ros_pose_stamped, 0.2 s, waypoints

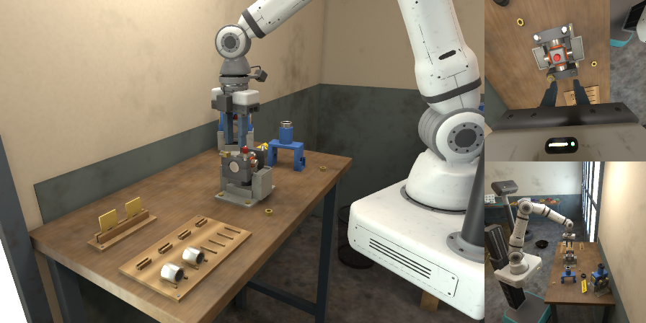R 394 341 167, 0 0 -100, -97 -24 0, 32. Base. Camera -253 770 407, 77 -53 -36, -57 -82 -2
pose: {position: {x: 0.3942, y: 0.3405, z: 0.1671}, orientation: {x: -0.787, y: 0.617, z: 0.000, w: 0.002}}
gripper: {position: 0.0315}
base: {forward: 0.0000, left: 0.0000, turn_left: 0.000}

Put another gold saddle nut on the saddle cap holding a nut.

pose: {position: {x: 0.3682, y: 0.3350, z: 0.1639}, orientation: {x: -0.898, y: 0.440, z: 0.000, w: 0.002}}
base: {forward: 0.0002, left: 0.0000, turn_left: 0.000}
